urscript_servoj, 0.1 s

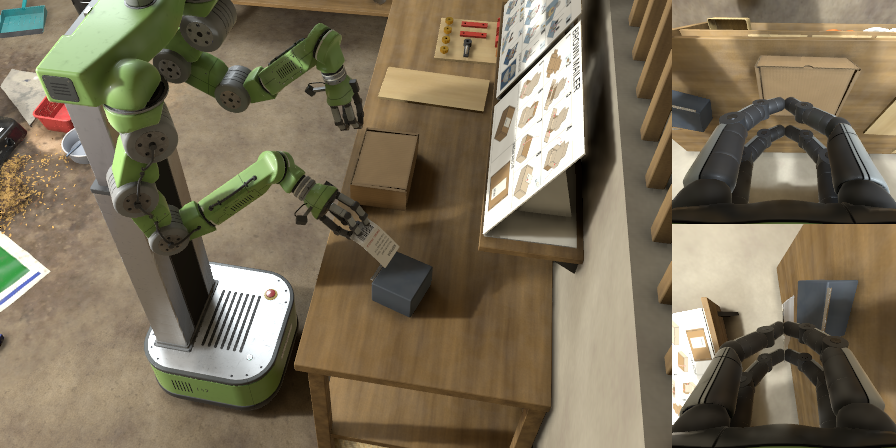R joints -35 -24 26 114 105 82 27, 519 -121 983, 88 -29 -38, -36 11 -93, 0, tips 18 -5 146, 18 6 146, -18 6 145, -18 -5 146. L joints -3 -41 93 81 108 160 22, 441 181 1040, 27 0 -96, 0 100 0, 0, tips 19 7 146, 18 -6 146, -18 -5 146, -18 8 146. Torso joints 716. Base. Camera 749 -1196 2286, -17 63 -76, 98 22 -4
servoj([-0.6025, -0.4224, 0.4459, 1.9840, 1.8246, 1.4345, 0.4645]) # right
rq_move(255) # right
set_thumb([0.018, -0.005, 0.146]) # right
set_index([0.018, 0.006, 0.146]) # right
set_middle([-0.018, 0.006, 0.145]) # right
set_ring([-0.018, -0.005, 0.146]) # right
servoj([-0.0564, -0.7198, 1.6260, 1.4165, 1.8903, 2.7971, 0.3832]) # left
rq_move(255) # left
set_thumb([0.019, 0.007, 0.146]) # left
set_index([0.018, -0.006, 0.146]) # left
set_middle([-0.018, -0.005, 0.146]) # left
set_ring([-0.018, 0.008, 0.146]) # left
set_torso([0.716])
set_base([0.000, 0.000, 0.0000])

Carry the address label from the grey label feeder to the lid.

servoj([-0.6038, -0.4217, 0.4461, 1.9832, 1.8232, 1.4357, 0.4647]) # right
rq_move(254) # right
set_thumb([0.018, 0.009, 0.138]) # right
set_index([0.018, -0.014, 0.136]) # right
set_middle([-0.018, -0.013, 0.135]) # right
set_ring([-0.018, 0.017, 0.134]) # right
servoj([-0.0545, -0.7199, 1.6254, 1.4171, 1.8918, 2.7970, 0.3823]) # left
set_thumb([0.019, 0.004, 0.145]) # left
set_index([0.018, -0.003, 0.145]) # left
set_middle([-0.018, -0.001, 0.144]) # left
set_ring([-0.018, 0.004, 0.144]) # left
set_base([0.000, 0.001, 0.0001])
